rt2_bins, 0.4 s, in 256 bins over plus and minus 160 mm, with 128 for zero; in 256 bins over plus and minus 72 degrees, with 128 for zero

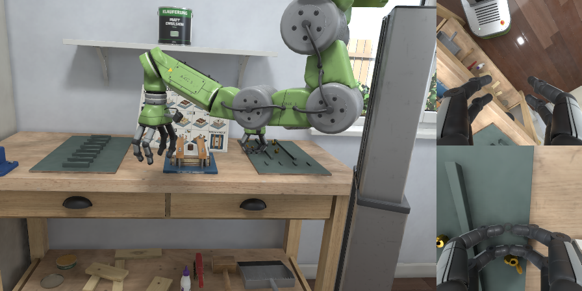R 338 -497 886, 0 0 -100, 90 44 0, 11, tips 18 -15 130, 18 12 130, -18 7 130, -18 -7 130. L 482 127 1024, 0 -1 -100, 25 97 -1, 60, tips 18 38 147, 18 -38 147, -18 -38 146, -18 38 146. Base. Camera 20 953 1323, 30 -91 -27, -94 -33 6

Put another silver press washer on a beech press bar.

0 128 128 132 128 128 128 255 128 132 127 128 123 126 128 123 125 128 133 125 128 128 128 128 128 128 134 128 128 128 128 128 128 128 128 128 128 128 128 128 128 128
